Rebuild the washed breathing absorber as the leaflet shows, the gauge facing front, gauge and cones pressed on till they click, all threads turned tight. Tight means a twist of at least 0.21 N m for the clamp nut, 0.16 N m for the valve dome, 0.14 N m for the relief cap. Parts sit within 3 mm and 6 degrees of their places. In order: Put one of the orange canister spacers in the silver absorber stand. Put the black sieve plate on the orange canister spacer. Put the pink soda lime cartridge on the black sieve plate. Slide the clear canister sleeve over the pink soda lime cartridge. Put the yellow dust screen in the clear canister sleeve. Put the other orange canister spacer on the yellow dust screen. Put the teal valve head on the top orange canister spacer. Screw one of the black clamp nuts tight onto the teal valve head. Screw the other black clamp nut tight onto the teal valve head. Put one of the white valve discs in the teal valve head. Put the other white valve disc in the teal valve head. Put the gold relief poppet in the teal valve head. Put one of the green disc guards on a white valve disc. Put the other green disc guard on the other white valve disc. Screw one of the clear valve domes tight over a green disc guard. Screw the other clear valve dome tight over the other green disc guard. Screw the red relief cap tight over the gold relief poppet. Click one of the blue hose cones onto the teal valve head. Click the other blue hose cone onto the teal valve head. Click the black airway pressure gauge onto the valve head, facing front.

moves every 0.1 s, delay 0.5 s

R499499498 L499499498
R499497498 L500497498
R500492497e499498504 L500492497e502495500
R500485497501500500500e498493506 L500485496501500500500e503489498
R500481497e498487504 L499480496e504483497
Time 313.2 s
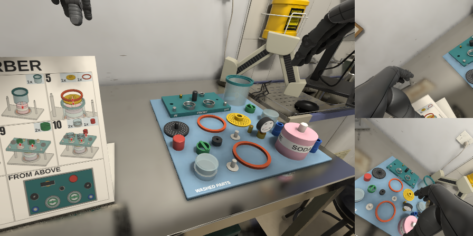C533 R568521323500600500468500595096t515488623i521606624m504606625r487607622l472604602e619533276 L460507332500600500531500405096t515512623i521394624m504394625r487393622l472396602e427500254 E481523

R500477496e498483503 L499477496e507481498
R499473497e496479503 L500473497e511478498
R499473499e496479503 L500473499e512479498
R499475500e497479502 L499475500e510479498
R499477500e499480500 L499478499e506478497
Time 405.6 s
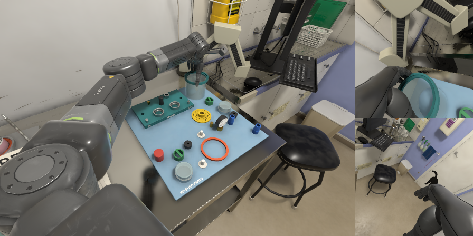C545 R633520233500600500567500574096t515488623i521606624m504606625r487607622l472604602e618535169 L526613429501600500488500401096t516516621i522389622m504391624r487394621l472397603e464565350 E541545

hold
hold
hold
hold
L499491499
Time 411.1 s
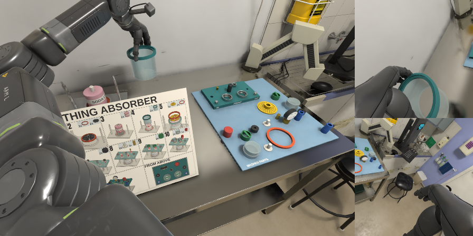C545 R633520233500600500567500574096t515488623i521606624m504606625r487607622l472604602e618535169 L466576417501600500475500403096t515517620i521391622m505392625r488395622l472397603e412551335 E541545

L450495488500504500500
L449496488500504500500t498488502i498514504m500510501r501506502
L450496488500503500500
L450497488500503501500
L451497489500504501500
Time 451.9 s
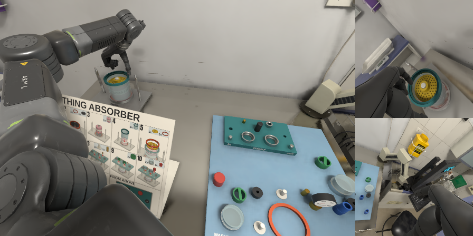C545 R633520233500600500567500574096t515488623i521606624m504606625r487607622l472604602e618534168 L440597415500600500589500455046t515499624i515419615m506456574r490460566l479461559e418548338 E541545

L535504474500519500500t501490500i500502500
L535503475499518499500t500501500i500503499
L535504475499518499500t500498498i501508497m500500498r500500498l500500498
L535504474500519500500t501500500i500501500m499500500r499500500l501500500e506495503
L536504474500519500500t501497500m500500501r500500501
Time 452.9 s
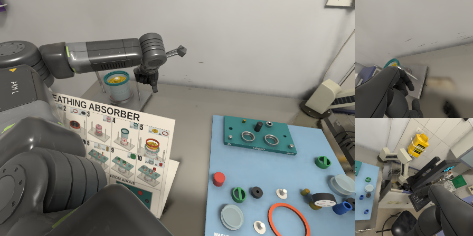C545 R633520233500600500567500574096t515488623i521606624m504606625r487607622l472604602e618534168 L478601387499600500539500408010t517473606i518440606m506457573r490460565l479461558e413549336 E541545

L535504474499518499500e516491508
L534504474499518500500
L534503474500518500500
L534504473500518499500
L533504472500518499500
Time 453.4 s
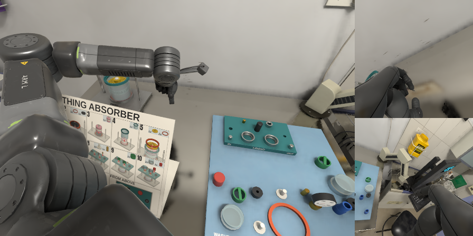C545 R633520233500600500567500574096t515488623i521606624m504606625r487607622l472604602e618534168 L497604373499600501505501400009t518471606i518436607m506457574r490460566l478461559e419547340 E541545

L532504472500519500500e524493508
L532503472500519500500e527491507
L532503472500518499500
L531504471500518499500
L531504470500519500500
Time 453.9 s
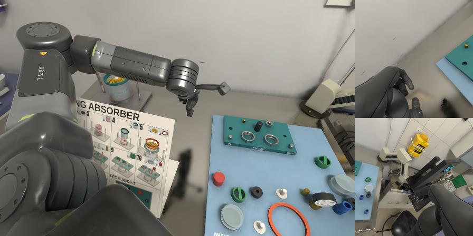C545 R633520233500600500567500574096t515488623i521606624m504606625r487607622l472604602e618534169 L515606359500600500472500404009t518470606i518436607m506457574r490460566l478461559e430543344 E541545

L530504470500519500500
L530504470499518499500e530497503
L530504470499518499500e530495502
L529504469500518500500
L529504468500518500500
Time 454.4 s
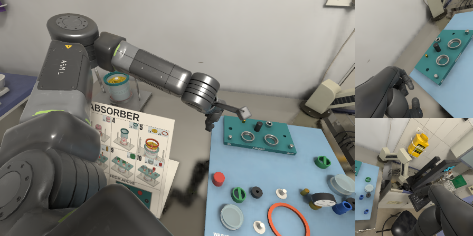C545 R633520233500600500567500574096t515488623i521606624m504606625r487607622l472604602e618534169 L532609343500600501441501420009t518470606i518436607m506457574r490460566l478461559e444541348 E541545

L528503469500518499500
L528504468500519499500e532500497
L527504468500518499500e533499495
L527504467500518500500e533500494
L527504467499519500500e533502492
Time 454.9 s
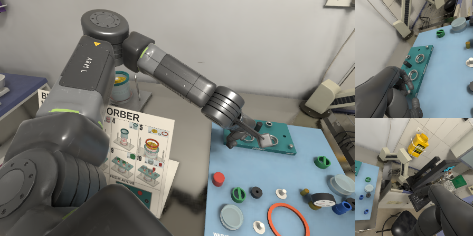C545 R633520233500600500567500574096t515488623i521606624m504606625r487607622l472604602e618534168 L549612326500600500417500445009t518470606i518436607m506457574r490460566l478461559e462539349 E541545

L527503467499519500500e532501491
L527503468500518499500e533502489
L527504468500518499500e532502488
L527504467500518499500e532501486
L526505467500518499500e533501483
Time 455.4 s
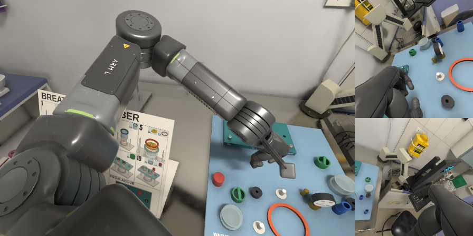C545 R633520233500600500567500574096t515488623i521606624m504606625r487607622l472604602e617534168 L564614308500600501403500476009t518470606i518436607m506457574r490460566l478461559e480540347 E541545

L524509470500518500500e532507483
L521515475499515500500e527511485
L515524481499509499500
L509531488
L503527495
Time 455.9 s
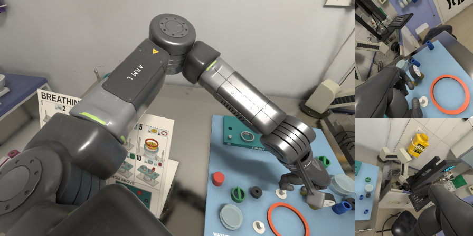C545 R633520233500600500567500574096t515488623i521606624m504606625r487607622l472604602e617534169 L579617291500600500401500510009t518470606i518436607m506457574r490460566l478461559e497540340 E541545

L500520498
L497513500
L497512501
hold
hold
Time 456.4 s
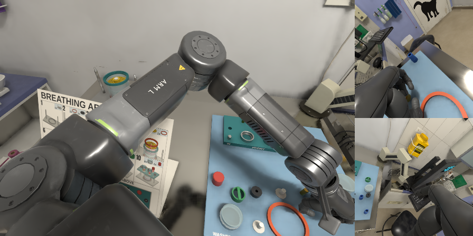C545 R632520233500600500567500574096t515488623i521606624m504606625r487607622l472604602e617534169 L589627278500600500405500532009t518470606i518436607m506457574r490460566l478461559e510547333 E541545

hold
L497498500
L496498500
L495498500
L496498501
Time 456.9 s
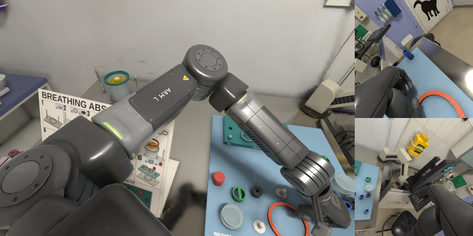C545 R633520233500600500567500574096t515488623i521606624m504606625r487607622l472604602e617534169 L590633278501600500405501531009t518470606i518436607m506457574r490460566l478461559e512552333 E541545

hold
hold
hold
hold
hold
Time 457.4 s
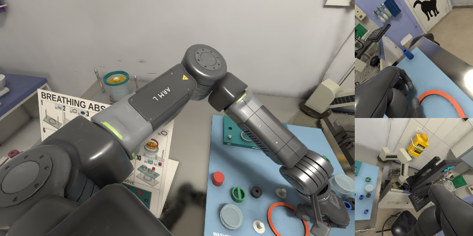C545 R632520233500600500567500574096t515488623i521606624m504606625r487607622l472604602e617534169 L589633278501600500405501531009t518470606i518436607m506457574r490460566l478461559e511552333 E541545

hold
hold
hold
hold
L498500499
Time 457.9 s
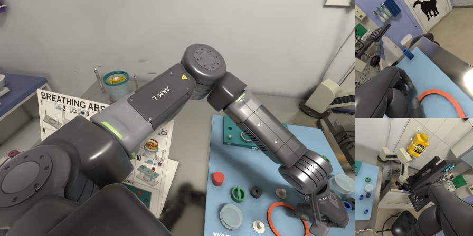C545 R632520233500600500567500574096t515488623i521606624m504606625r487607622l472604602e617534169 L589633278500600500405501531009t518470606i518436607m506457574r490460566l478461559e511552333 E541545

L497501497
L496502496
L496502495500501500500
L497501495
L497501495
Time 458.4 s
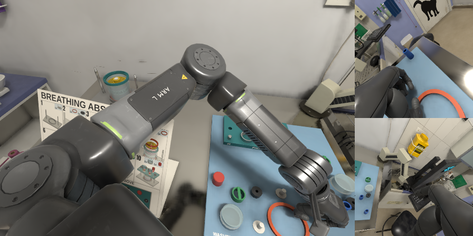C545 R632520233500600500567500574096t515488623i521606624m504606625r487607622l472604602e617534169 L589633278500600500405501531009t518470606i518436607m506457574r490460566l478461559e511552333 E541545

L496502496
L496502496
L497502496
L497502497
L497503498
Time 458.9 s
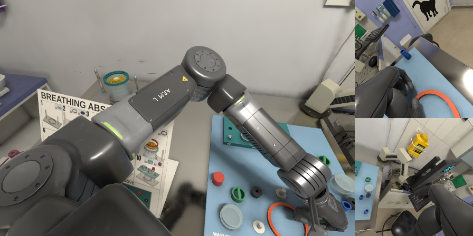C545 R632520233500600500567500574096t515488623i521606624m504606625r487607622l472604602e617534169 L588634276500600500405500532009t518470606i518436607m506457574r490460566l478461559e511553333 E541545

L498504499
L499505500
L499504500e505500496
L499504500e505499496
L499504500e502502498
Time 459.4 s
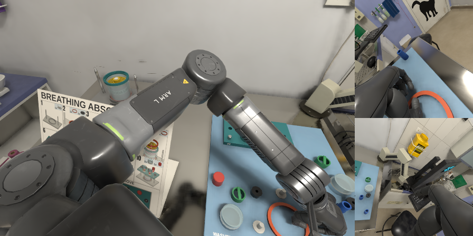C545 R632520233500600500567500574096t515488623i521606624m504606625r487607622l472604602e617534169 L587636274500600500405500532009t518470606i518436607m506457574r490460566l478461559e512555333 E541545

L498504500e502505498
L498504500e501505499
L498505500e501505499
R498498500 L498499500
R499498500
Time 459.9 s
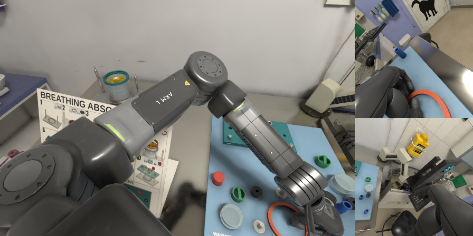C545 R632520233500600500567500574096t515488623i521606624m504606625r487607622l472604602e617534169 L587638274500600500405500532009t518470606i518436607m506457574r490460566l478461559e512556332 E541545

L499499500i499501501
L499499500
hold
hold
Lt500495500i500505500
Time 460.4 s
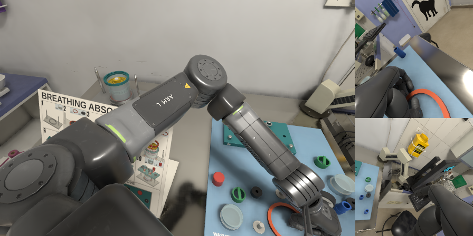C545 R632520233500600500567500574096t515488623i521606624m504606625r487607622l472604602e617534169 L587640274500600500405501532009t517470606i518435607m506457574r490460566l478461559e513558332 E541545

hold
Li501505500
Lt500498500i501505500
Li501505500
Lt500498500i500505500
Lt500497500i500505500
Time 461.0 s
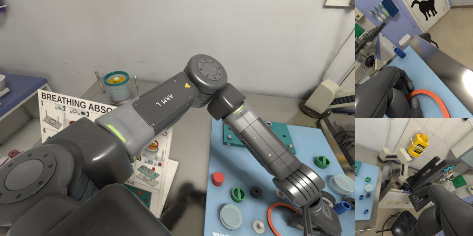C545 R632520233500600500567500574096t515488623i521606624m504606625r487607622l472604602e617534169 L587640274500600500405500532006t517468606i518438608m506457574r490460566l478461559e512557332 E541545

Li499500500
Lt500499498i500502498
Lt501495496i501506496m500500497r500500497l501500498
Lt501491494i502511494
Lt501490495m500500497r500500497l501500497
L498500500t501490495i502511494m500500497r500500497
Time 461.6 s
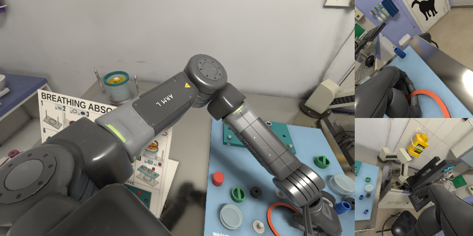C545 R632520233500600500567500574096t515488623i521606624m504606625r487607622l472604602e617534169 L587640274500600500405501532000t517464607i519444608m506457574r490460566l478461559e512557332 E541545

Lm500500497r500500497l501500498
Lt501489495i502511494m500500497r500500497l500500498
L499500499m500500497r500500497l500500498
hold
Lt502489494m500500497r500499497l500499498
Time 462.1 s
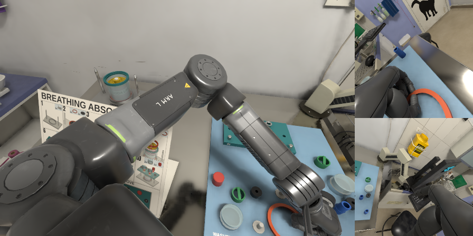C545 R632520233500600500567500574096t515488623i521606624m504606625r487607622l472604602e617534169 L587640274500600500405500532000t518464606i519445607m506457571r490460563l479461557e512558332 E541545

hold
hold
L499494500m500499498r500499499l500499498
L499489500
L499486500
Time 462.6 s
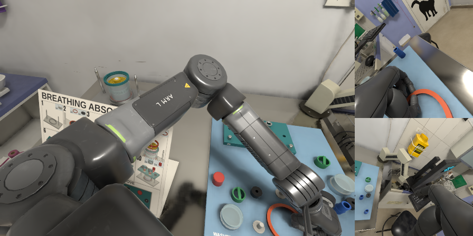C545 R633520233500600500567500574096t515488623i521606624m504606625r487607622l472604602e617534169 L587640274500600500405501532000t517464606i519446608m506457566r490460559l479461554e513558332 E541545

L498485501m500499499r499499499l500499499
L497485502
L496486504
L495487505500499500500
L494488507500497500500
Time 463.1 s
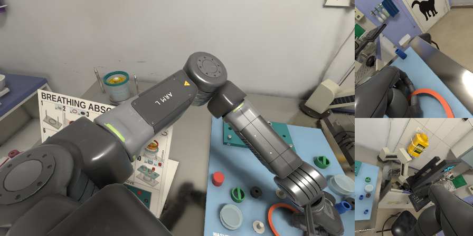C545 R633520233500600500567500574096t515488623i521606624m504606625r487607622l472604602e617534169 L587637274500600500405500532000t518464606i519446608m506456563r490459557l478459551e512556332 E541545

L493490509501497500500
L491493510500497500500
L488494515500496500500e486493509
L483493521500495500500e480492512
L476492531500493500500e472492515
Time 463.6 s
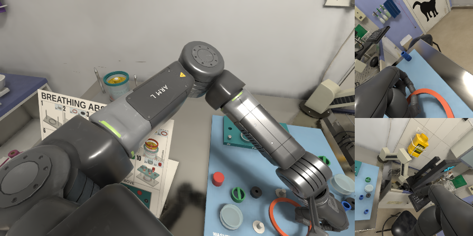C545 R632520233500600500567500574096t515488623i521606624m504606625r487607622l472604602e617534169 L585630276500600500405500531000t518464606i519446608m506455562r490458556l478458550e510551334 E541545

L470491539500491500500e461492519
L467490542500490500500e457493518
L466490542500489500500e454494516
L466490542500489500500e452493513
L466490542500489500500e452491509
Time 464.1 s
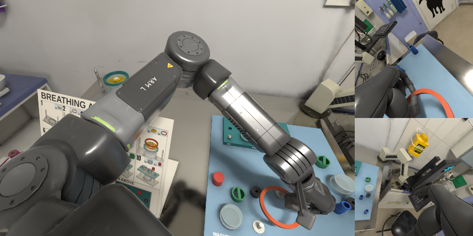C545 R632520233500600500567500574096t515488623i521606624m504606625r487607622l472604602e617534169 L579627285501600500403501523000t518464606i519446608m506455562r490458556l478458550e503548339 E541545

L465490541500490500500
L465490541500490500500
L464490541501490500500
L464490540501489500500e453494496
L463490540500489500500
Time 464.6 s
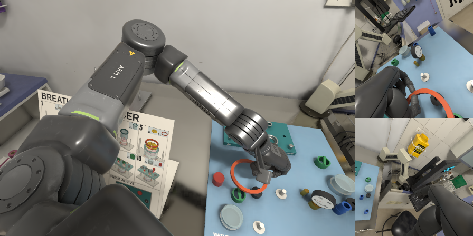C545 R633520233500600500567500574096t515488623i521606624m504606625r487607622l472604602e617534169 L563622307501600500400501504000t518464606i519446608m506455562r490458556l478458550e479544348 E541545

L464490540500490500500
L464490539500490500500e452511489
L463490539500489501500
L462490539500489501500
L462490538501490500500
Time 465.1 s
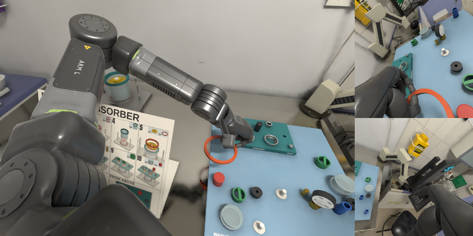C545 R633520233500600500567500574096t515488623i521606624m504606625r487607622l472604602e618534168 L544617330502600501401502484000t518464606i519446608m506455562r490458556l478458550e452541349 E541545

L462490538501490500500
L462490538500489500500
L462490537500489500500
L461490536501490500500
L460490536501490500500
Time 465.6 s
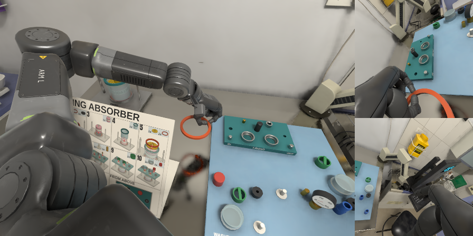C545 R633520233500600500567500574096t515488623i521606624m504606625r487607622l472604602e618534169 L525612351502600501406502465000t518464606i519446608m506455562r490458556l478458550e427545343 E541545

L460490536500489500500
L461490536500489500500
L460490536500490500500
L460490535500490500500
L459490535501489500500
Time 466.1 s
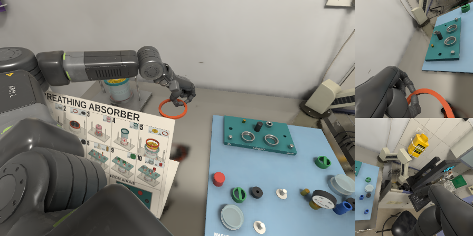C545 R633520233500600500567500574096t515488623i521606624m504606625r487607622l472604602e618534169 L504607372503600502415503447000t518464606i519446608m506455562r490458556l478458550e410552334 E541545

L460490534501489501500
L459490534500489501500
L461490534501490500500
L461490534501490500500
L460490534501489500500
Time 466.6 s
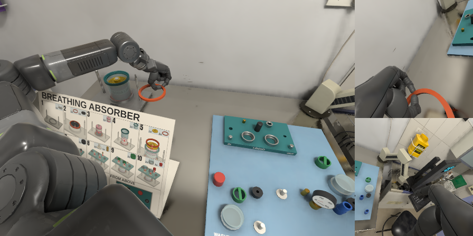C545 R633520233500600500567500574096t515488623i521606624m504606625r487607622l472604602e618534169 L483602392503600503427504432000t518464606i519446608m506455562r490458556l478458550e403556327 E541545

L460489535501489500500
L460490535500489500500
L461491533500490501500
Re500500501 L464495531501490501500e512489511
L470502527501492500500e512490509
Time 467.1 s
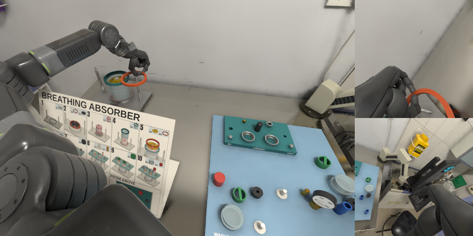C545 R633520233500600500567500574096t515488623i521606624m504606625r487607622l472604602e618534169 L461597411502600504442504419000t518464606i519446608m506455562r490458556l478458550e402557326 E541545

L477514520501495500500e511494509
L484527513e510499508
L493527506
L498521501
L500511499
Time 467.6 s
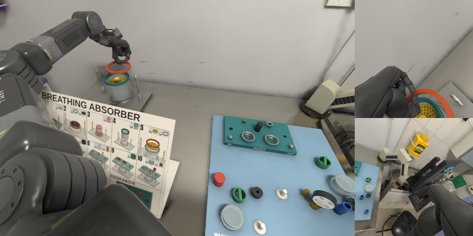C545 R633520233500600500567500574096t515488623i521606624m504606625r487607622l472604602e618534168 L441594429502600504458505409000t518464606i519446608m506455562r490458556l478458550e407553331 E541545

hold
hold
hold
hold
hold
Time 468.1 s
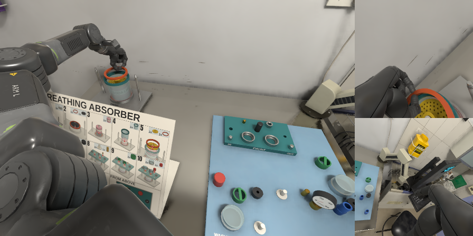C545 R633520233500600500567500574096t515488623i521606624m504606625r487607622l472604602e618534168 L435606434502600505461505408000t518464606i519446608m506455562r490458556l478458550e411552334 E541545

L503499499
L505499499
hold
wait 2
L500500499
L498501500
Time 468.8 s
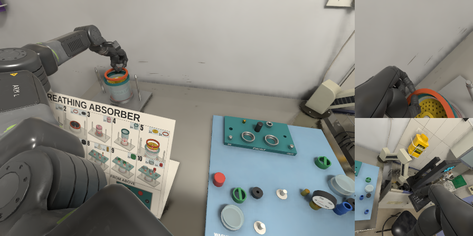C545 R633520233500600500567500574096t515488623i521606624m504606625r487607622l472604602e618534169 L435606434502600505461505408000t518464606i519446608m506455562r490458556l478458550e411553334 E541545

L497502500501500499500
L498502500
L497502500
L497501501501500499500
L498502501
L499503500
